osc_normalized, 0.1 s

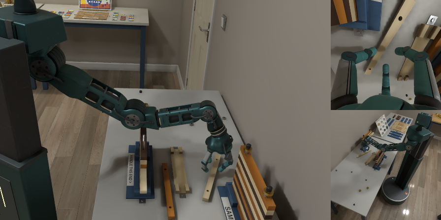R 334 -548 69, -1 8 -100, -16 98 8, 50, tips 0 -34 152, 29 17 152, -28 16 152. Base. Camera -626 -788 864, 78 37 -50, 46 -88 6

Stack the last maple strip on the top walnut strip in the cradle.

[-0.001, -0.002, -0.040, 0.000, 0.000, 0.000, 0.32, 0.000, 0.000, 0.000, 0.000, 0.000, 0.000, 0.000, 0.000, 0.000, 0.000, 0.000, 0.000]
